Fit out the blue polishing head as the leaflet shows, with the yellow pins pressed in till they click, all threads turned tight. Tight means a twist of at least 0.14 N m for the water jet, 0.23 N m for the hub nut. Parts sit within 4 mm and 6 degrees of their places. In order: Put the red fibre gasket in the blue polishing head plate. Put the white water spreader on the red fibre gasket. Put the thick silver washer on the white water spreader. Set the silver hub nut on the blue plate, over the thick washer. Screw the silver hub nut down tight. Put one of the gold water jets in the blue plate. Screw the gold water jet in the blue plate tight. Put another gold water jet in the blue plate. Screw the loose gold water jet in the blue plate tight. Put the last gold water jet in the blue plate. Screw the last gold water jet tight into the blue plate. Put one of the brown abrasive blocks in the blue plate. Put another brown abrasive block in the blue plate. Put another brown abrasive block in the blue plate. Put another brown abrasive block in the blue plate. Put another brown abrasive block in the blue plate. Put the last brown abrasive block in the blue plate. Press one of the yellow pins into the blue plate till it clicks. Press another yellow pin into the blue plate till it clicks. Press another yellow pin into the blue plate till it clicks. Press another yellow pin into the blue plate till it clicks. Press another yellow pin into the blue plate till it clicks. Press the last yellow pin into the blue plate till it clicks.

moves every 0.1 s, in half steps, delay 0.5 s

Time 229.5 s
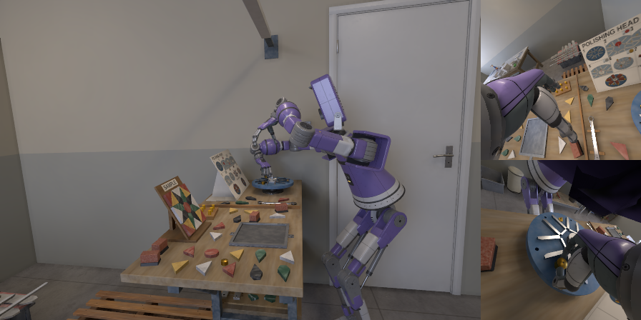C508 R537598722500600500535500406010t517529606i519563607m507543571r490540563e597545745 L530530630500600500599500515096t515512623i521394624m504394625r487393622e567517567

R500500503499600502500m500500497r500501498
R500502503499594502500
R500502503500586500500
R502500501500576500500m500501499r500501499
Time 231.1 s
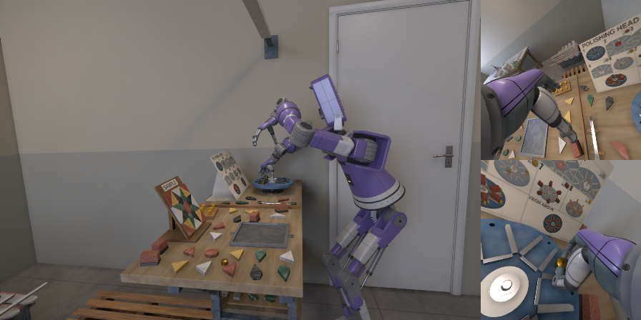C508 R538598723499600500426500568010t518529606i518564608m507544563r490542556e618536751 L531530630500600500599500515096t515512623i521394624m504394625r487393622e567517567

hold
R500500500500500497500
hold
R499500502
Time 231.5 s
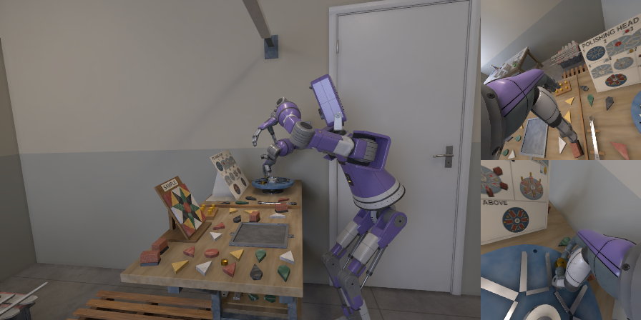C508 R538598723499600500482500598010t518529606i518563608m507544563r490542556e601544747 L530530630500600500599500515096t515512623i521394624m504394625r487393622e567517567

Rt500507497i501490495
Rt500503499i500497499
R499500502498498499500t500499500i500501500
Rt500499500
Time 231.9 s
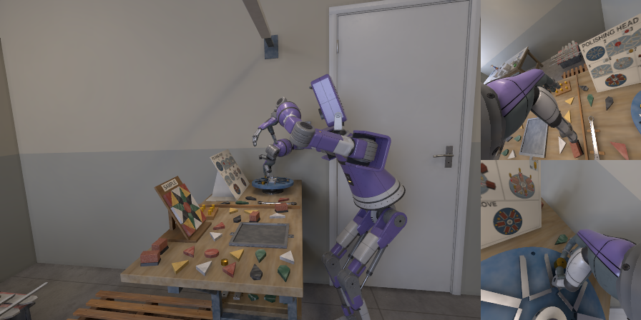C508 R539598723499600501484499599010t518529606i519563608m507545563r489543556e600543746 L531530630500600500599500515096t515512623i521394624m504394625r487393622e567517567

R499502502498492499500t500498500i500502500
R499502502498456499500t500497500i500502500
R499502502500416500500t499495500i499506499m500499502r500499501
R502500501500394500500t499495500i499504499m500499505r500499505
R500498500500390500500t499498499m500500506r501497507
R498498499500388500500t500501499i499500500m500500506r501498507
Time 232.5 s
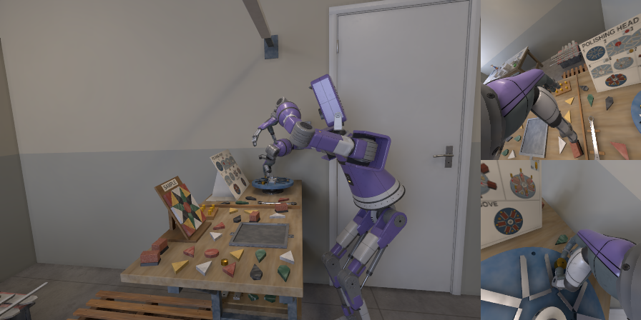C508 R538598723500600500482500598013t518528607i519565609m507545563r489543556e601543747 L530530630500600500599500515096t515512623i521394624m504394625r487393622e567517567

R498500499498390499500m500500505
R500500500497402500500t500501500m500499504r500500503
R499498502499416502500m500499503
R497498500499422502500
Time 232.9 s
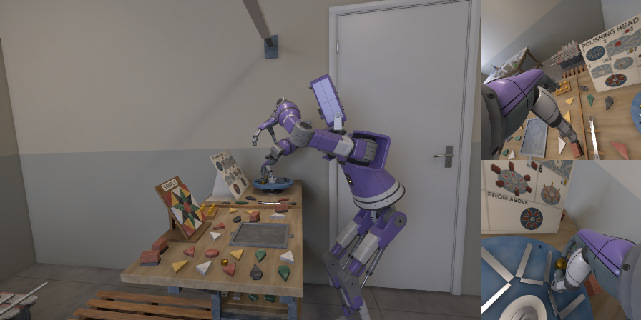C508 R538598724500600500431500573020t517522607i518570608m507544567r489542559e618537751 L531530630500600500599500515096t515512623i521394624m504394625r487393622e567517567

R497498500499426502500
R497500500499426502500
R497500500499424502500
R497500498497416500500
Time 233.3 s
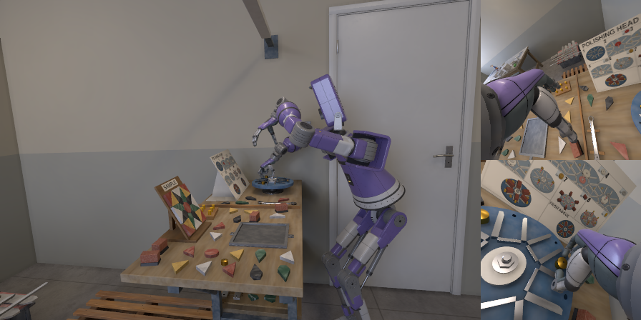C508 R538598723501600500400501508018t517523606i517570608m507544573r490540566e629530751 L530530630500600500599500515096t515512623i521394624m504394625r487393622e567517567

R498498496500408500500
R499500494500400500500
R500500497500394500500
R500500497500392500500
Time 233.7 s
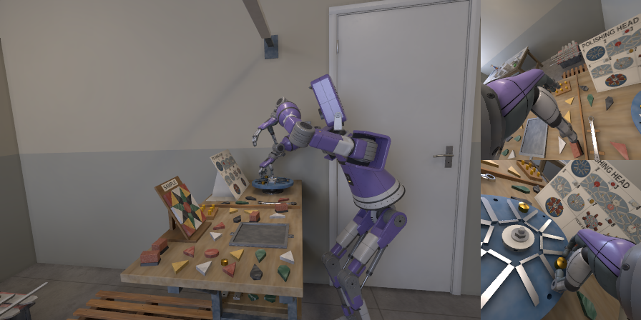C508 R538598723500600501410501456018t517523606i517570608m507543574r490540566e627531751 L530530630500600500599500515096t515512623i521394624m504394625r487393622e567517567

R501500498500392500500
R502502497501390498500
R501502498503392500500e411522467
R501502498503392500500
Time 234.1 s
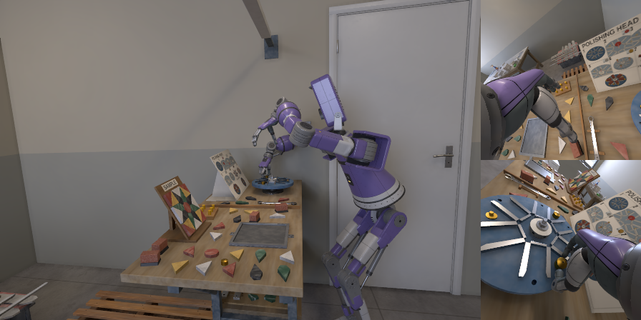C508 R537598723500600500458500409018t517523606i517570608m507543574r490540566e614538750 L530530630500600500599500515096t515512623i521394624m504394625r487393622e567517567

R501500498503394500500
R503500500503428500500
R500500503503472500500
hold
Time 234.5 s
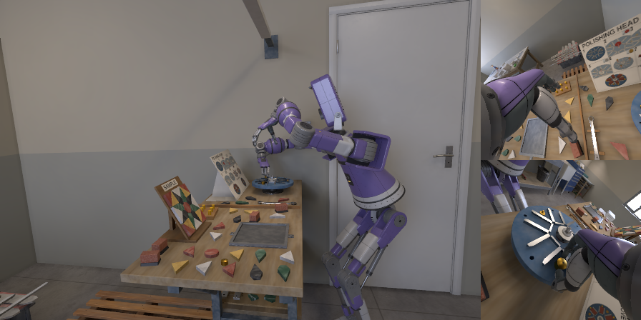C508 R538598722500600499533499406018t517523606i517570608m507543574r490540566e596545745 L530530630500600500599500515096t515512623i521394624m504394625r487393622e567517567

hold
Rt500502500i500498500
Rt501505500i501495500
R500500500500502500500i501495500
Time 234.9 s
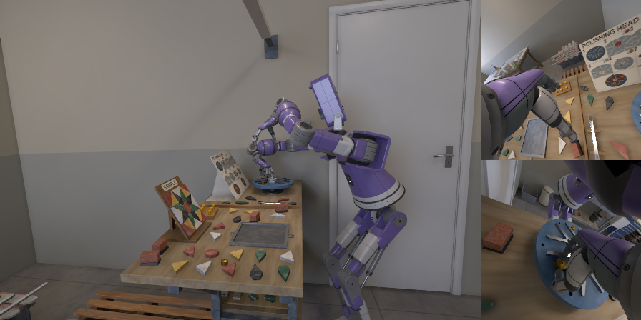C508 R538598722500600499581500441018t517523606i517570608m507543574r490540566e587546740 L530530630500600500599500515096t515512623i521394624m504394625r487393622e567517567

Ri500495500
R500500500500502500500t499497500i500495500
R500500500500510500500t500501499i501496498m500500499r500500499
R500502500500546500500t500507497i501493496m500500497r500500497
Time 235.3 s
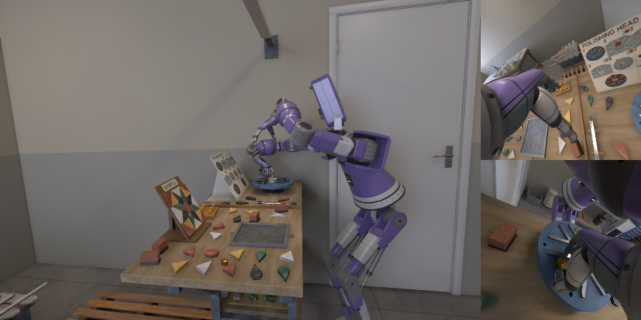C508 R538598722500600500581500442015t517525606i517568608m507543574r490540566e587546740 L530530630500600500599500515096t515512623i521394624m504394625r487393622e567517567

R499502502500584500500t501511496i502490494
R498500503500604500500m500500497r500500497
R498500503500608500500t501511496i502488495m500500497r500500497
R498500503500610500500m500500497r500500497
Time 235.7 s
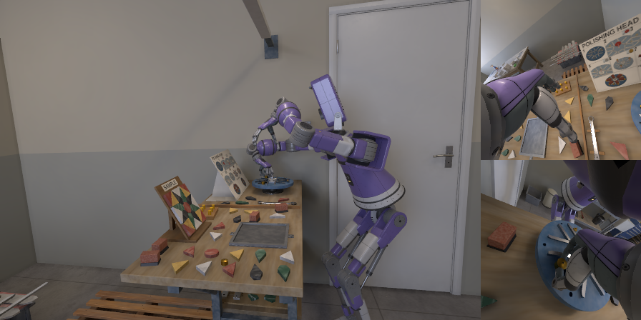C508 R538598722500600500579500439012t517526606i518564608m507543574r490540566e587546740 L530530630500600500599500515096t515512623i521394624m504394625r487393622e567517567

R500500503500608500500m500500497r500500497
R500500503499610502500
R500500503499608502500m500500497r500501497e593466514
R500500503499602502500
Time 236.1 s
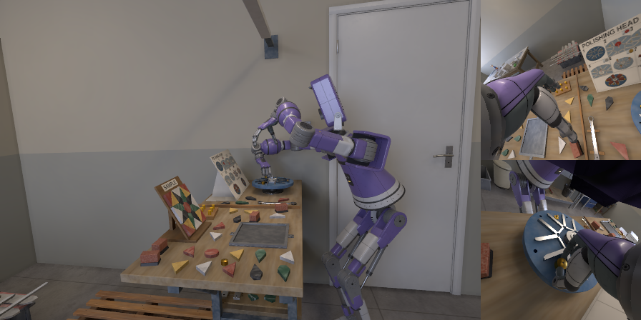C508 R537598722500600501524500403010t518529606i518564607m507543570r490540562e600544746 L530530630500600500599500515096t515512623i521394624m504394625r487393622e567517567

R502502504500596500500m500500497
R502502504500586500500m500501498r500501499
R502502501500578500500
R502502501500570500500
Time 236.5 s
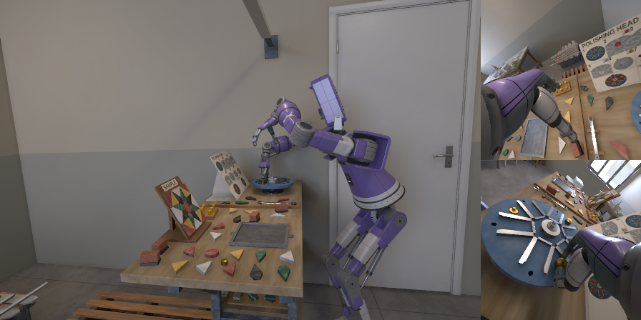C508 R537598723500600501449501414010t518529606i518564608m507543566r490541558e618536751 L530530630500600500599500515096t515512623i521394624m504394625r487393622e567517567

R502502501500570500500
R503502500500572500500e506510502
R503502500500574500500
R503502500500584500500e475532504
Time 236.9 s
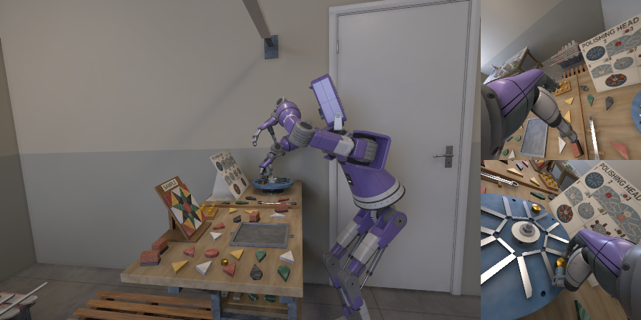C508 R538598723501600500408501461010t518529606i518564608m507544563r490542556e628530751 L530530630500600500599500515096t515512623i521394624m504394625r487393622e567517567

R502502501500596500500
R502502501500608500500
R502502501500610500500
R501502498500608500500
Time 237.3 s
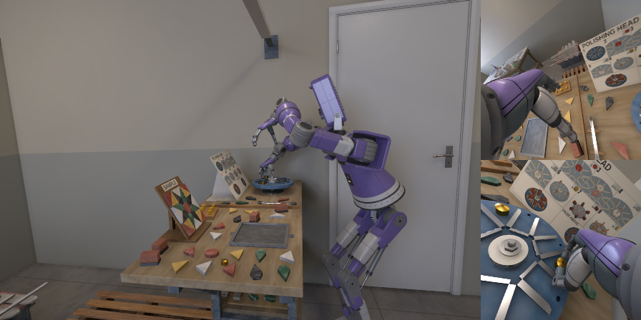C508 R538598723500600500401500511010t518529606i518564608m507544563r490542556e629530751 L530530630500600500599500515096t515512623i521394624m504394625r487393622e567517567

R501502498500608500500
R500500500501582498500
R500500500500540497500
R500500500500512497500
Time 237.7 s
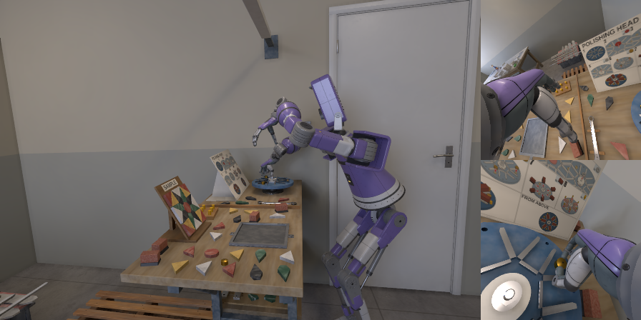C508 R538598723500600500434500575010t518529606i518564608m507544563r490542556e615537750 L531530630500600500599500515096t515512623i521394624m504394625r487393622e567517567

hold
Rt500509496m500501499r500501499
Rt500505498i501494497
Rt500499500i500499500m500499500r500499500
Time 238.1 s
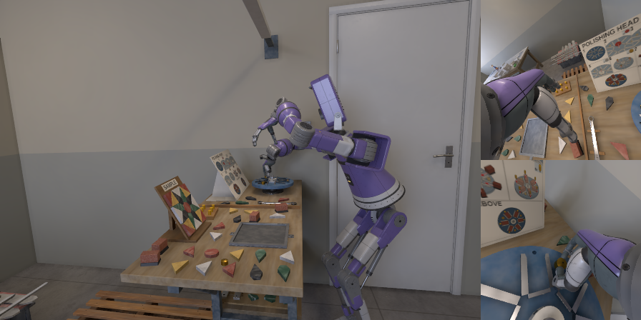C508 R538598723499600500483500599010t517529606i518564608m507544563r490542556e600544747 L530530630500600500599500515096t515512623i521394624m504394625r487393622e567517567

R502502501500498500500i500501500m500499501r500499501
Rt500498500i500502500
R500502503500472500500t500498500i500502500
R499500502498432499500t499496500i499503500
R499500502500404500500t499495500i499505499m500499504r500499504
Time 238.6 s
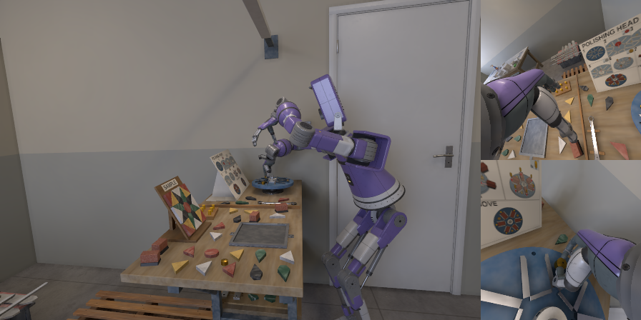C508 R538598723500600500484500599011t517529607i517564608m507545563r490543556e600544746 L530530630500600500599500515096t515512623i521394624m504394625r487393622e567517567

R499498502499392502500m500499507r500499505e601458520
R500498500499392502500t500500499m500499507r500498506
R498498499499392502500t500501500i500500499m500500506r500499505
R498502499500400500500i500499500r500500504
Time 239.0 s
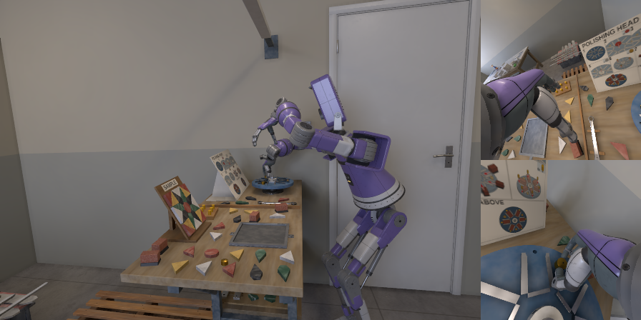C508 R538598723500600500462500593015t517525607i517567609m507544563r490542557e605542748 L530530630500600500599500515096t515512623i521394624m504394625r487393622e567517567

R497498500497410500500t500501500m500501502
R497498500497420500500
R497498500499424502500m500500501
R497498500499426502500
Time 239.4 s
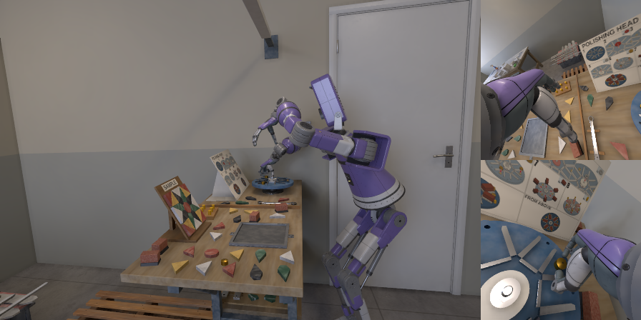C508 R538598723501600500409501541019t517523606i517571607m507543572r490540563e625534751 L531530630500600500599500515096t515512623i521394624m504394625r487393622e567517567

R497498500499426502500
R498500499499420502500
R498500496499414502500
R498500496499406502500
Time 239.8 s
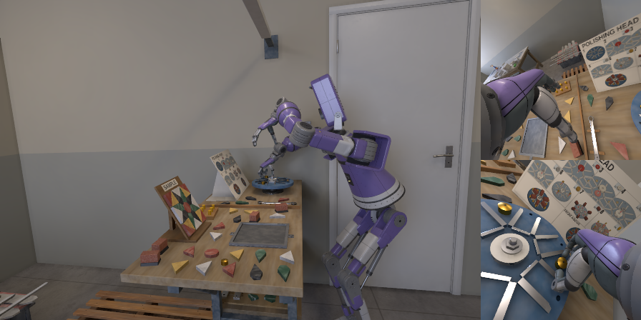C508 R538598723501600500402501481018t517524606i517570608m507544574r490541566e629530751 L530530630500600500599500515096t515512623i521394624m504394625r487393622e567517567

R500500497500400500500
R500500497500396500500
R501500496500394500500
R501500496500394500500
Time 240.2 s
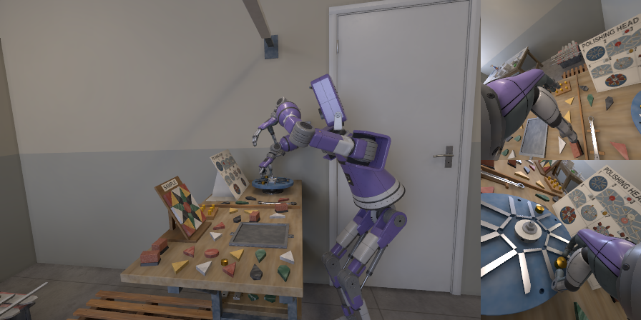C508 R537598723500600500428500431017t517524606i517570608m507543574r490541566e624534751 L531530630500600500599500515096t515512623i521394624m504394625r487393622e567517567

R501500498503392500500
R501502498503392500500
R501502498503396500500e427514465
R500500500503420500500
